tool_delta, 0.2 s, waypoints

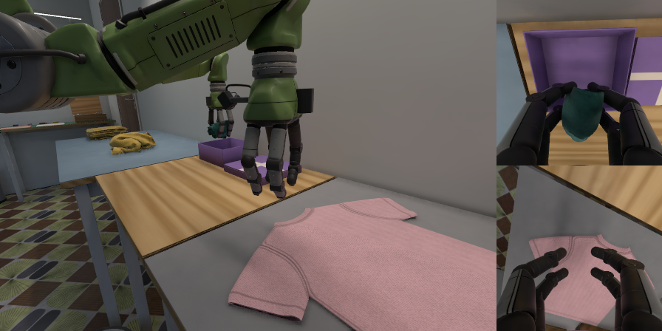R 36 129 345, 0 100 0, 44 0 90, 36, tips 18 -26 146, 18 26 147, -18 26 146, -18 -26 146. L -107 135 898, 0 100 0, 58 0 -81, 15, tips 18 20 147, 18 -11 146, -18 -14 147, -18 14 147. Base. Camera 241, -1 28 96, 100 4 0

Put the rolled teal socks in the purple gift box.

R500500500500500500499t500500500i500500500m500500500r500500500 L511502531500500497500t500500500i500499500m500503499r500497499 B500500500
